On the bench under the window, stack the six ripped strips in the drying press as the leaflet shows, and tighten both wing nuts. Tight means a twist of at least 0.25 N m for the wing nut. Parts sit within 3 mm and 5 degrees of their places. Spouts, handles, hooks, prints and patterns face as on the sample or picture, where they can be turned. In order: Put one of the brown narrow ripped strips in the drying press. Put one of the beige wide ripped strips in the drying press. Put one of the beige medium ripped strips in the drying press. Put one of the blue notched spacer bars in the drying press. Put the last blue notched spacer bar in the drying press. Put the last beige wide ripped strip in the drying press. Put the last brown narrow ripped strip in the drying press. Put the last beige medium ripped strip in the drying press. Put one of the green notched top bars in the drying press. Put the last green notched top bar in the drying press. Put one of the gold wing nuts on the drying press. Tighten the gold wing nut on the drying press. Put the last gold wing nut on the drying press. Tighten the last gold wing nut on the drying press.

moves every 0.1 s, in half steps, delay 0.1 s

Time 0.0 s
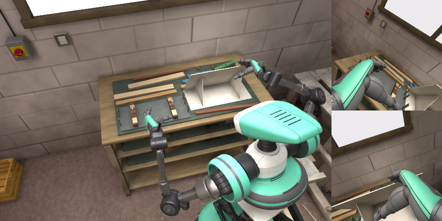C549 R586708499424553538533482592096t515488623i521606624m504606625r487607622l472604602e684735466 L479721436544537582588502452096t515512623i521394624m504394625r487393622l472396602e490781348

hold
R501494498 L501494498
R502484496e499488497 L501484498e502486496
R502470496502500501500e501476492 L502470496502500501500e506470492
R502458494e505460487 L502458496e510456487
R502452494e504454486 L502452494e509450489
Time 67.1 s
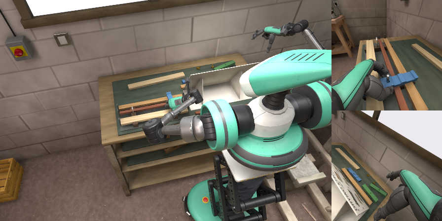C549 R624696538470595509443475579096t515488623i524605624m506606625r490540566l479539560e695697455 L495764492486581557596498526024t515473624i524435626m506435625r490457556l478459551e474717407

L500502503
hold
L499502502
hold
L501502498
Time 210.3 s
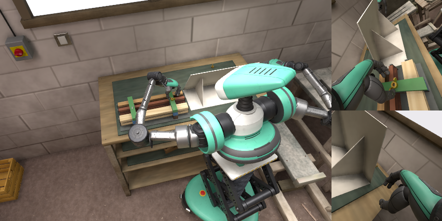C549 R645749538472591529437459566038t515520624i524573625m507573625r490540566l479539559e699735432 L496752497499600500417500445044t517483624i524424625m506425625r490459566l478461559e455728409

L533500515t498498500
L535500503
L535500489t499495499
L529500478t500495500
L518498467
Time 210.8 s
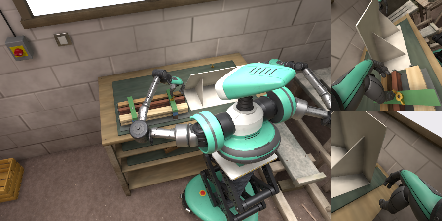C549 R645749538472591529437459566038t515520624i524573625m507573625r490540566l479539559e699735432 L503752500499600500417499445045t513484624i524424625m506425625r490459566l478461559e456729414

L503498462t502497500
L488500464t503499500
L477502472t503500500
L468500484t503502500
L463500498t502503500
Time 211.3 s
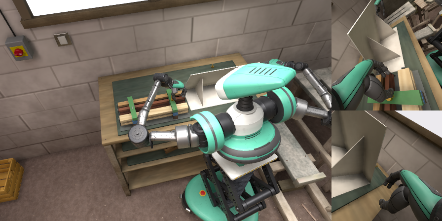C549 R645749538471591529437459566038t515520624i524573625m507573625r490540566l479539559e699735432 L504752492499600501417500445038t514478624i524424625m506425625r490459566l478461559e455728406

L464500512t501504500
L472502520t500505500
L483500517t499504500
Lt498503501
hold
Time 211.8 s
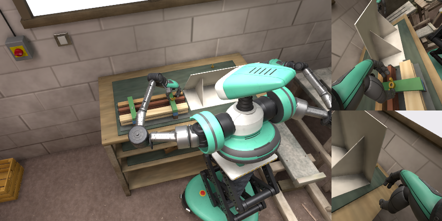C549 R645749538471591529437459566038t515520624i524573625m507573625r490540566l479539559e699735432 L496752494499600500417500445043t518482624i524424625m506425625r490459566l478461559e455728407

Lt497500500
Lt497499500
L500500508
L501500523
L508500532t498498500
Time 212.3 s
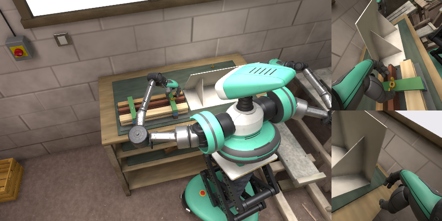C549 R645749538471591529437459566038t515520624i524573625m507573625r490540566l479539559e699735432 L496752495499600501417500445044t515484625i524424625m506425625r490459566l478461559e455729407

L519500532
L529500522e503496525
L536500509t499497499
L537498493
L532500481t501497499
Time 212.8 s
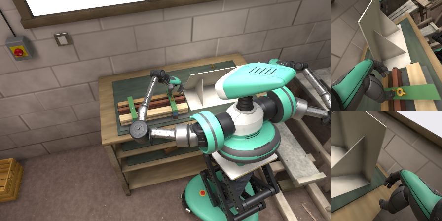C549 R644749538471591529437459566038t515520624i524573625m507573625r490540566l479539559e700735432 L501752501499600500417499445044t513483625i524424625m506425625r490459566l478461559e456729414

L521500470t502497500
L509500464
L496500463t503498500
L482500466t503500500
L471500478t503502500
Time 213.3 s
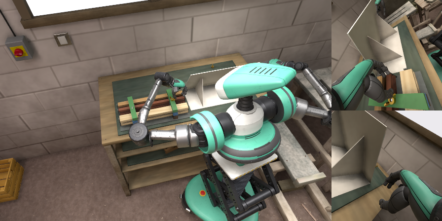C549 R645749538471591529437459566038t515520624i524573625m507573625r490540566l479539559e700735432 L505752494499600501417500445039t513478624i524424625m506425625r490459566l478461559e455728409

L463500492t502504500
L463500507t501504501
L468500519t500505501
L478500529t499504501
L491500536
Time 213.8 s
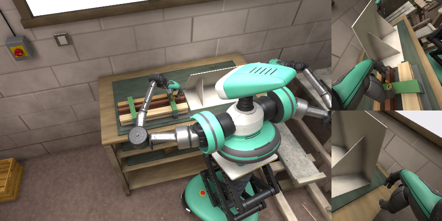C549 R645749538471591529437459566038t515520624i524573625m507573625r490540566l479539559e700735432 L498752493499600501417500445041t517481624i524424625m506425625r490459566l478461559e455728405

L505500535t497502500
L519500532t497500500
L530500521
L536500509t498497499
L537498493
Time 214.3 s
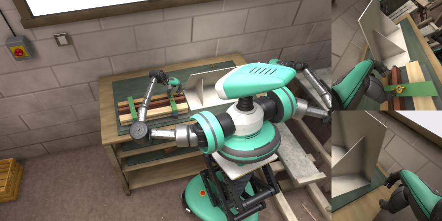C549 R645749538472591529437459566038t515520624i524573625m507573625r490540566l479539559e700735432 L499752501499600500417499445046t515486625i524424625m506425625r490459566l478461559e456730414

L531498479t500495499
L522498468
L510498463t505493500
L499500460t509494500
L486500462t513496501
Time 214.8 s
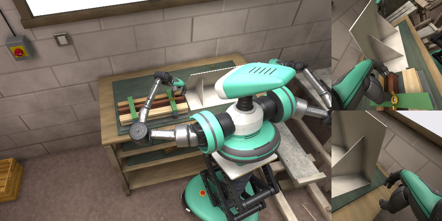C549 R644749538472591529437459566038t515520624i524573625m507573625r490540566l479539559e699735432 L505752497499600501416500445042t505482623i524424625m506425625r490459566l478461559e456729411

L477500469t516500502
L467498480t517506502e498488473
L466500492t518512503
L465500505t519519504
L475504512t514518502
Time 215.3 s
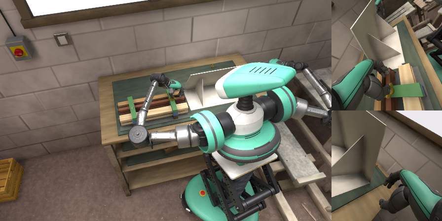C549 R645750538471591529437459566038t515520624i524573625m507573625r490540566l479539559e700735432 L499752493499600501416500445030t513469622i524424625m506425625r490459566l478461559e455728405

L486504512t502509501
Lt492501500
Lt490497500
Lt492496500
hold
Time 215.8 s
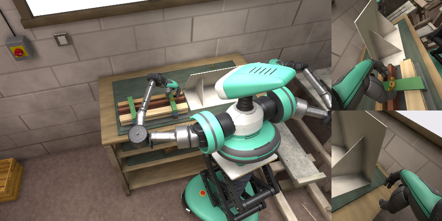C549 R645749538471591529437459566038t515520624i524573625m507573625r490540566l479539559e699735432 L496753495499600500417500445044t519484625i524424625m506425625r490459566l478461559e455728407

hold
L499500504
L499500507
L499500510
L499500513
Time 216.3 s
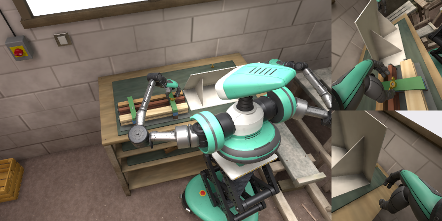C549 R645749538471591529437459566038t515520624i524573625m507573625r490540566l479539559e699735432 L496753495499600500417500445043t517482625i524424625m506425625r490459566l478461559e455728407

L500500514t497498499
L502500516t495497499
L499500499t493496499
Lt491494499
Lt490493499
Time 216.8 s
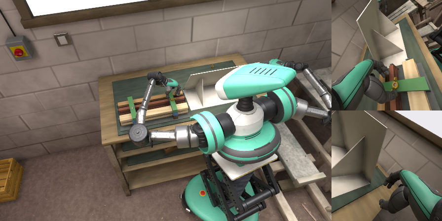C549 R645749538471591529437459566038t515520624i524573625m507573625r490540566l479539559e699735432 L496752497499600500417499444046t520486625i524424625m506425625r490459566l478461559e455729409

Lt491494499
L500500503
Lt491494499
L499500504500498500500t491493499
L497500506500492500500
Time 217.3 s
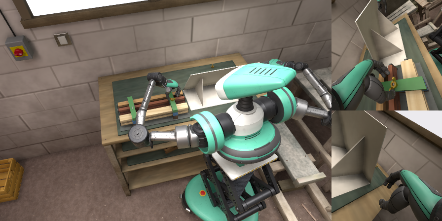C549 R645749537471591529437459566038t515520624i524573625m507573625r490540566l479539559e699735432 L496753496499600500417499444044t517484624i524424625m506425625r490459566l478461559e455728408

L497500506500484500500t491493499
L497500506500476500500
L494500506500470500500t491493498
L494500506501466499500
L493500504501470499500
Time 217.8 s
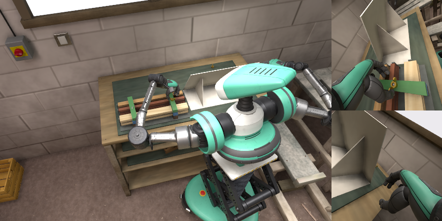C549 R645749538471591529437459566038t515520624i524573625m507573625r490540566l479539559e699735432 L495753496499600500429499430042t514482624i524424625m506425625r490459566l478461559e455728405

L494500503500476500500
L497500506500490500500t495494499
L502500513500508500500t496495499
L505500515501524501500
L506500514501530501500t496494499
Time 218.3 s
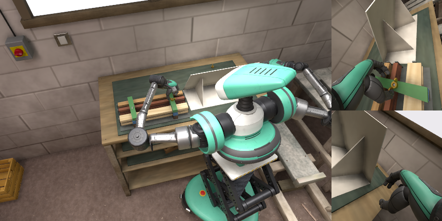C549 R645749537471591530437459566038t515520624i524573625m507573625r490540566l479539559e699735432 L495753497500600500436499424044t514483624i524424625m506425625r490459566l478461559e455727403

L507500513500532500500t495492499
L507500513500532500500t495490499
L509500511501532499500
L510500510501532499500t493487498
L512502511500532500500t492485498e504502531
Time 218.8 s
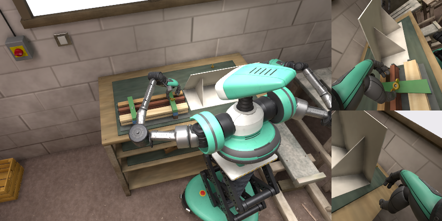C549 R644749537472591530437459566038t515520624i524573625m507573625r490540566l479539559e699735432 L497752498499600500418499443048t517488625i524424625m506425625r490459566l478461559e455729410

L513502510500534500500t491483497
L512502511500528500500t490482497
L510500510501516499500t490481497
Lt490480496
L506500508501504499500t489478496
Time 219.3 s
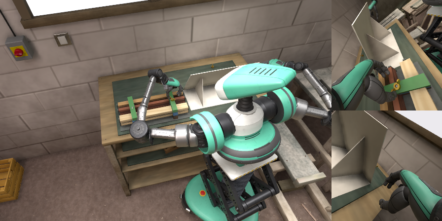C549 R644749537472591530437459566038t515520624i524573625m507573625r490540566l479539559e699735432 L498753498499600500409499459049t518488625i524424625m506425625r490459566l478461559e456730415

Lt489477496
Lt489476495
Lt488476495
L510500510501512499500t488475494
L513500510501522499500t488474494
L516500510501528499500t488473494
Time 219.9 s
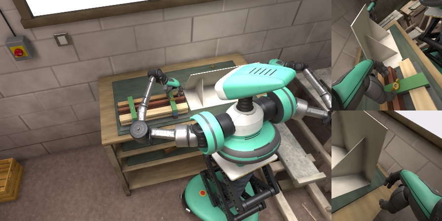C549 R644749537472591530437459566038t515520624i524573625m507573625r490540566l479539559e699735432 L498753497499600500407499464047t517487625i524424625m506425625r490459566l478461559e456730416

L516500510501530499500t488472493
L516500510501522499500
Lt488471493
hold
Lt488470492
Lt488470492
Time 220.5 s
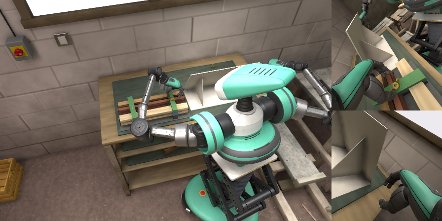C549 R644749537472591530437459566038t515520624i524573625m507573625r490540566l479539559e699735432 L498753497499600500403499477046t516485625i524424625m506425625r490459566l478461559e457731419

L509500508t488469492
L500500500
L496500493t488469491
L496498493
L500486497t492476492
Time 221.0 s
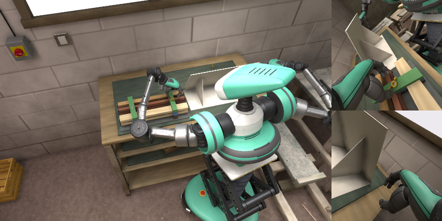C549 R644749537472591530437459566038t515520624i524573625m507573625r490540566l479539559e700735432 L497753496499600500403499477038t512478624i524424625m506425625r490459566l478461559e457731417

L504464501t494480493
L509452505t496483494
L510466504t499486496
Lt508516505
Lt509523507
